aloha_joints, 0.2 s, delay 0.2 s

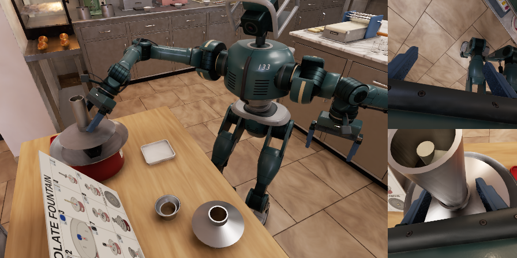R joints 110 56 -105 91 -119 60 58, 645 -363 202, 74 -18 -65, -23 -97 0, 76. L joints 147 93 -124 133 -76 108 -137, 279 359 151, 0 0 -100, 0 -100 0, 110. Torso joints 291. Base. Camera 1003 349 668, -66 -47 -58, -56 83 -2
[2.566, 1.627, -2.165, 2.327, -1.325, 1.887, -2.385, 1.00, 1.916, 0.978, -1.834, 1.585, -2.083, 1.039, 1.012, 0.69, 0.291, 0.000, 0.000, 0.000]

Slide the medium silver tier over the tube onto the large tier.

[2.565, 1.627, -2.165, 2.327, -1.325, 1.887, -2.385, 1.00, 1.949, 1.009, -1.819, 1.660, -2.080, 1.096, 1.030, 0.69, 0.291, 0.000, 0.000, 0.000]
